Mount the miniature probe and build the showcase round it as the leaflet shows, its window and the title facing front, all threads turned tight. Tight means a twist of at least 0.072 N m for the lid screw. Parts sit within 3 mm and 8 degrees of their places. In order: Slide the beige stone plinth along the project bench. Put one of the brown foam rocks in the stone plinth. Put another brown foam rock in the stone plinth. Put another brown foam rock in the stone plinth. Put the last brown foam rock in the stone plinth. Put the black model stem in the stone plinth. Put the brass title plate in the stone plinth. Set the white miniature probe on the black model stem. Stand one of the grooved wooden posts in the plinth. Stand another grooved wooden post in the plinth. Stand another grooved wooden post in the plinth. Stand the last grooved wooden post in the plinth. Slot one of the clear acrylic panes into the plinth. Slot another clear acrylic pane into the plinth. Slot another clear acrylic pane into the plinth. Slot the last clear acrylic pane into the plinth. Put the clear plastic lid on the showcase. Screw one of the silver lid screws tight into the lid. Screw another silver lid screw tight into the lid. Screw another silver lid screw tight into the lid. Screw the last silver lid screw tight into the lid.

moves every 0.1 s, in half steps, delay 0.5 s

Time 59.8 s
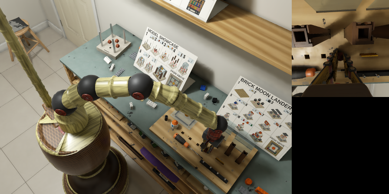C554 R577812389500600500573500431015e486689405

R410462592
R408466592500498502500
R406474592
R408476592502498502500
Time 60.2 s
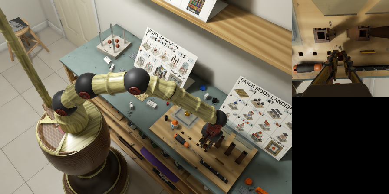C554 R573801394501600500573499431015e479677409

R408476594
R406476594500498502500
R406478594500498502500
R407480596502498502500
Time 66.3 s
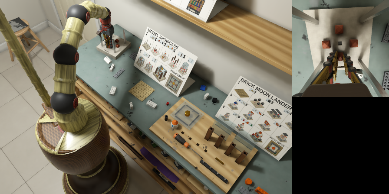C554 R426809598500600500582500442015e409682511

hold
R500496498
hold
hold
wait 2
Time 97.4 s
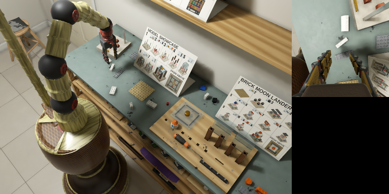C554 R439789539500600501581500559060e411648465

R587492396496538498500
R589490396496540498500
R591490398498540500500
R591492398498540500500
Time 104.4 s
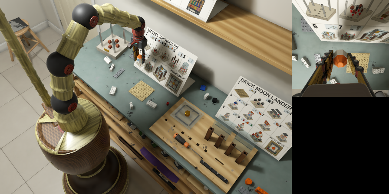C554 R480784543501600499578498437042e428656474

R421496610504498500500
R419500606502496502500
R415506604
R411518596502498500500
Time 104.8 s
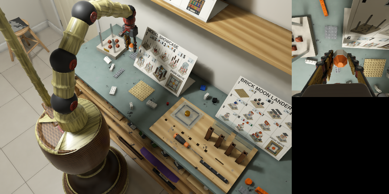C554 R466782567501600498580498440042e423662487

R412526582
R429536553504498500500
R455542526
R480534507
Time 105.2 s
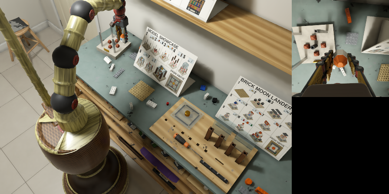C554 R449782591501600499581499441042e417672501

R496518500
R500508496
hold
hold
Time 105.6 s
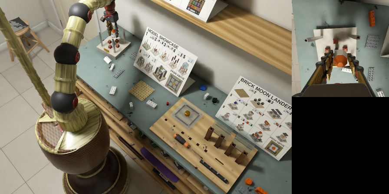C554 R433789606501600499582499442042e411681510

hold
hold
hold
R500494496
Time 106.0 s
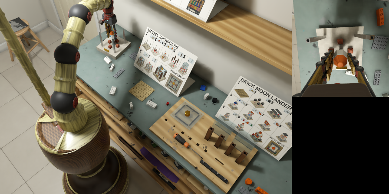C554 R432794607500600500582500442042e411682511

R502494494
hold
R500496494
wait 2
R498500496
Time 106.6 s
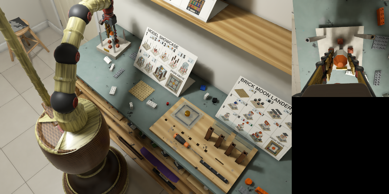C554 R432793607501600500582500442042e411682511

R498506496
R498512494
R498512496
R498510496
R500510498
R500512496
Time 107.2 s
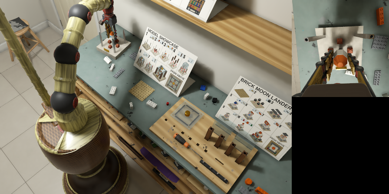C554 R432794606501600500582500442042e411682511

R500510496
R498504496
hold
hold
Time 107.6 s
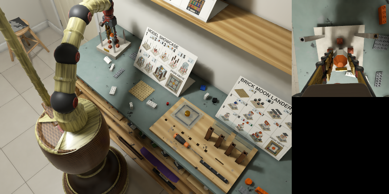C554 R431797606501600500582500442042e411683511

R500502498500500500513
hold
hold
hold
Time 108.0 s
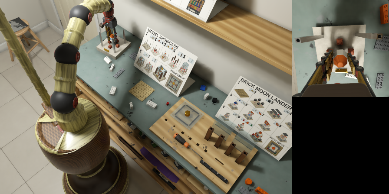C554 R431799606501600500582500442042e411684512

hold
hold
hold
hold
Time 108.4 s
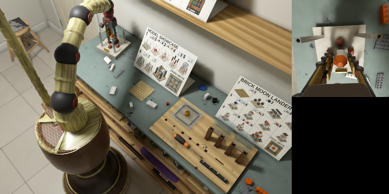C554 R431799606501600500582499442042e411685512

hold
hold
R498474496
R498448496500500500484
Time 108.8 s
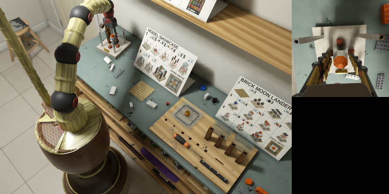C554 R431800606501600500582499442055e411684512

R500416498
R502404492
R519404473
R539422446
R562442419500502500500
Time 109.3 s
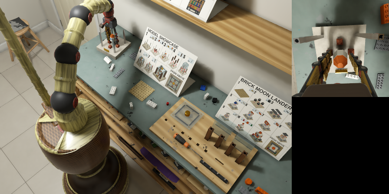C554 R431797606501600500582500442055e411682511

R575458401
R579470394498502500500
R579474394498502500500
R579482392498502500500
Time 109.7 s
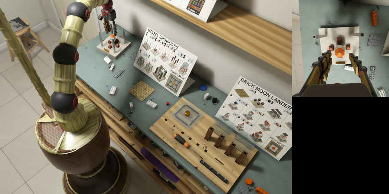C554 R434779603501600500582499442049e411672503

R581484392498502500500
R583486392498502500500
R583486392498502500500
R581490390498502500500
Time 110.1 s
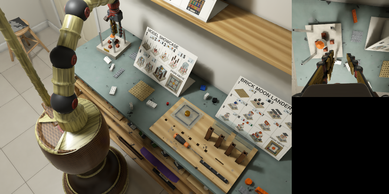C554 R449771583501600501581500441039e417660488

R581490392498504500500
R581490392
R583490392498502498500
R583492390498502498500
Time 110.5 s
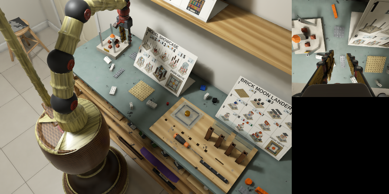C554 R466769561500600501580500440039e422653474

R583494392
R583494392498502500500
R583496392498504500500
R583496390498504498500
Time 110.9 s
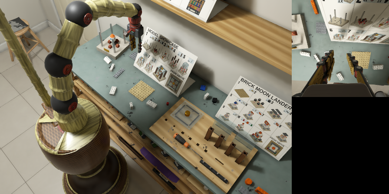C554 R483767538500600501579501439039e426648462

R583496390
R583496390498502498500
R583496392
R583498392498504498500
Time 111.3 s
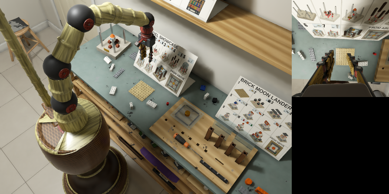C554 R500766516499600501578501437039e431647453

R583500392
R583500390
R583500392498502500500
R583502392
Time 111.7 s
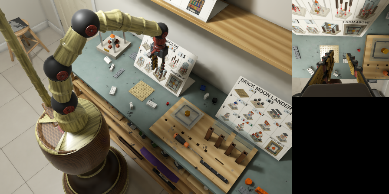C554 R517766494500600501577501436039e437647446

R583504392498502498500
R583504392498504498500
R581504394
R581506394498502498500
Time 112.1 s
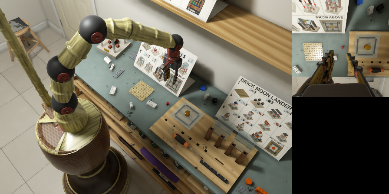C554 R534766471500600501576501435039e446650439

R581508394
R581512394498502498500
R581514396
R579522398498502498500
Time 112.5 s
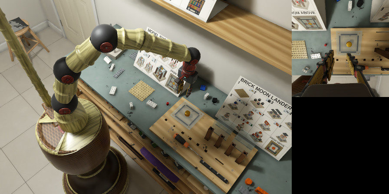C554 R551767449499600501574501433039e458656431

R572528405
R551538430498502498500
R530542457
R513532483
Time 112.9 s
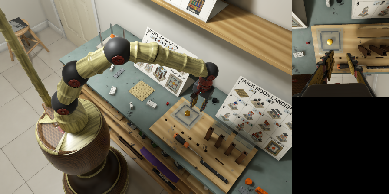C554 R568770427499600501573501432039e471666422

R502518496
hold
hold
hold
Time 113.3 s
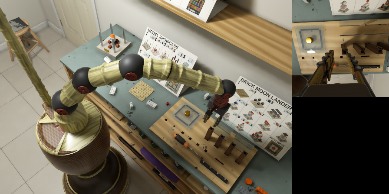C554 R581777409498600501573502431039e481678415

R498498500
hold
hold
R496496502
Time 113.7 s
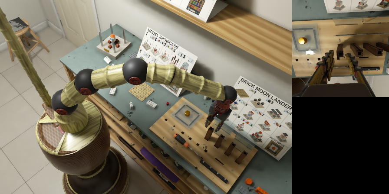C554 R582781408499600500573500431039e482679415

R494496504
R494496504
hold
R496496502
hold
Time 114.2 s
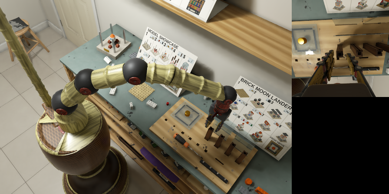C554 R582781408500600500573500431039e482679415

R496502500
R496520498
R496544498
R496568500
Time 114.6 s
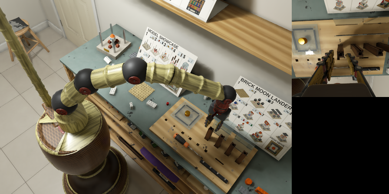C554 R582781409500600500573500431039e482679416

R496582500
R496586500
R496580500
R496564500
R498542500500500498471
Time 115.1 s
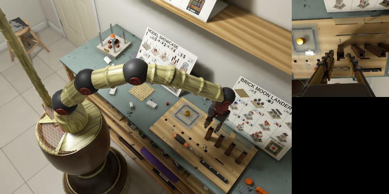C554 R582788408499600500573500431039e484682415

R498520502
R496504502
hold
hold
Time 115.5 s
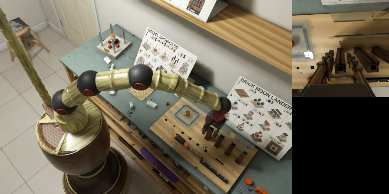C554 R582806408499600500573501431039e488690415

R498496500
hold
hold
hold
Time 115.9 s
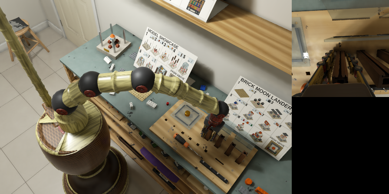C554 R582811408500600500573500431033e488692415

R496474500
R494452504
R483432521500504498500
R466434546500510500500
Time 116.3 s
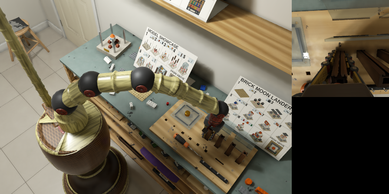C554 R582811408500600500573500431023e489692415

R446442576500514500500
R429458597500516502500
R421472608500516502500
R419476608500518502500
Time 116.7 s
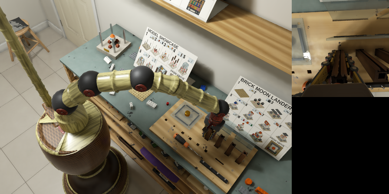C554 R582805409500600500572500431023e486686416

R417480608502518502500
R417482606502520502500
R417484608502520502500
R419484608502520502500
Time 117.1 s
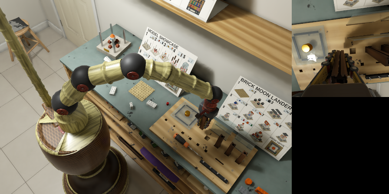C554 R570795425501600499565499424023e475673425

R417486610502520502500
R417486608500522502500
R417484608500522500500
R417484608502522500500
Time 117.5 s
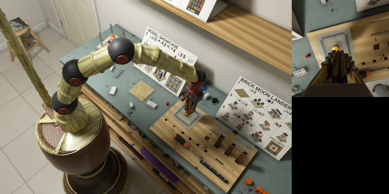C554 R554791448501600499554499416023e464664435

R417486608502522502500
R417486608502524502500
R419486610502524502500
R419486610502522500500
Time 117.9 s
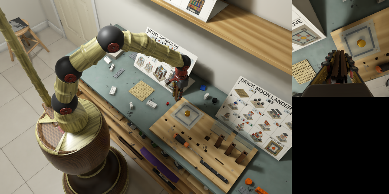C554 R537789471501600499541499409023e453658444

R419486608502522500500
R419484608502524502500
R421484608502524502500
R421484608502524502500
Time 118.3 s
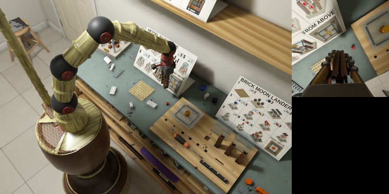C554 R520787494501600499525499403023e444655453

R421484606502524500500
R421484606502524500500
R421484608502522502500
R421484608502522502500
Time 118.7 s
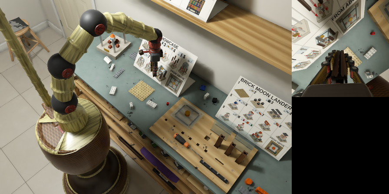C554 R503784517501600499508499400023e436654462

R423480609502522500500
R423482609502522500500
R423480609502522502500
R423480609502522502500
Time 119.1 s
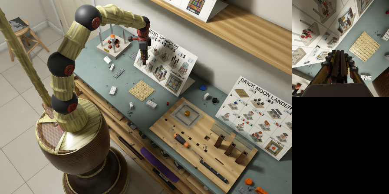C554 R487782539501600499491499400023e430656472

R423478609502520500500
R423478609502520500500
R425476609504520500500
R425476607504520500500
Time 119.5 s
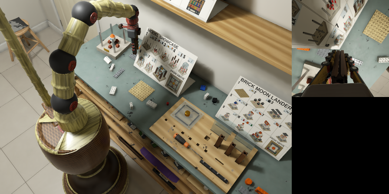C554 R471778563501600499476499403023e424660483

R427474607502518500500
R429474607502518500500
R433474605502516502500
R439474597502514502500
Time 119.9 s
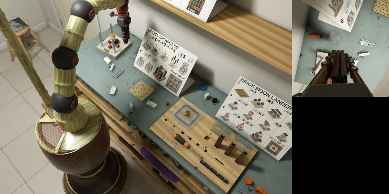C554 R455775586501600498461499408023e419667496

R452480582502512500500
R465490564502508500500
R478500535502504500500
R494508510502502500500
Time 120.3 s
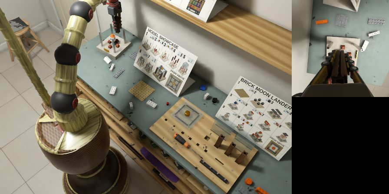C554 R439770609501600499449499414023e413681511

R500504494
hold
hold
hold
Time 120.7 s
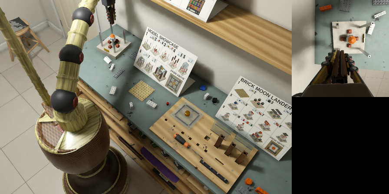C554 R430767626501600498443499418023e410699523

hold
hold
hold
R501496488
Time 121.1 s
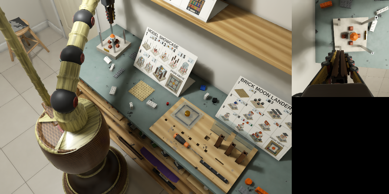C554 R430768627500600499442500418023e410698523

R501496486
hold
hold
hold
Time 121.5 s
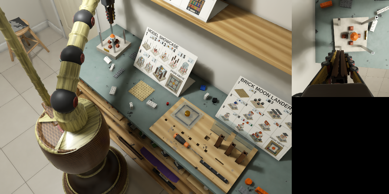C554 R430769627501600499442500418023e410699523

R494498500502500500500
R488496503
R488498503
R490502500502500500500
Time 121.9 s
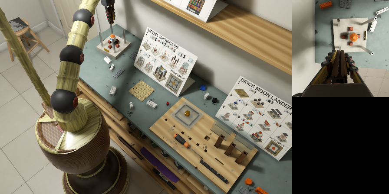C554 R430769626501600499442500418023e410697522

R494506496
R498506494
R500508494
R500510494
